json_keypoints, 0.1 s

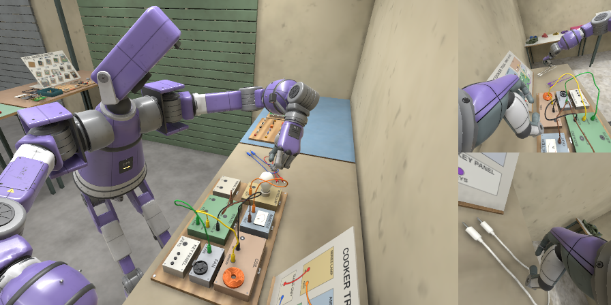R 680 -349 19, -5 -12 -99, 94 -35 0, 14, tips 17 27 106, 17 67 108, 6 43 74, -10 41 66. L 512 232 278, -28 -24 -93, -65 76 0, 13, tips 17 -27 107, 17 -67 108, 6 -43 74, -10 -40 66. Base. Camera 868 -306 694, -60 62 -50, 71 70 1
{"right": {"points": [685.2, -334.1, 138.0, 664.0, -343.0, 19.0, 695.5, -354.7, 19.0], "thumb": [17.3, 26.6, 106.5], "index": [17.2, 67.0, 107.8], "middle": [6.2, 43.3, 74.0], "ring": [-9.9, 40.6, 66.3]}, "left": {"points": [545.3, 261.4, 389.1, 500.7, 244.9, 277.7, 522.5, 219.6, 277.7], "thumb": [17.3, -26.9, 106.6], "index": [17.3, -67.2, 107.6], "middle": [6.0, -43.3, 74.3], "ring": [-9.9, -40.0, 65.8]}, "base": [0.0, 0.0, 0.000]}

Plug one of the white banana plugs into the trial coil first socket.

{"right": {"points": [683.8, -334.2, 130.0, 662.7, -343.2, 11.0, 694.0, -354.8, 11.0], "thumb": [17.0, 26.3, 106.6], "index": [17.3, 67.1, 108.3], "middle": [6.2, 43.4, 74.2], "ring": [-9.9, 40.6, 66.4]}, "left": {"thumb": [17.2, -26.6, 106.9], "index": [17.2, -67.1, 107.5], "middle": [6.0, -43.4, 74.6], "ring": [-9.9, -39.9, 65.8]}, "base": [-0.2, 0.1, 0.000]}
